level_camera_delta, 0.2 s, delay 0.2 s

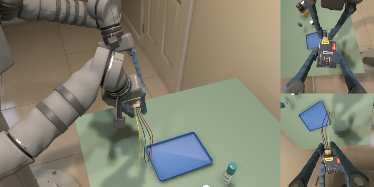R -2 589 539, 27 90 35, -94 32 -8, 20. L -26 569 613, 29 86 -43, -95 30 -4, 59. Camera 807, 1 69 72, 100 -1 0

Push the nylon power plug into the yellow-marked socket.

R499498507500499500480 L500499500500500500490
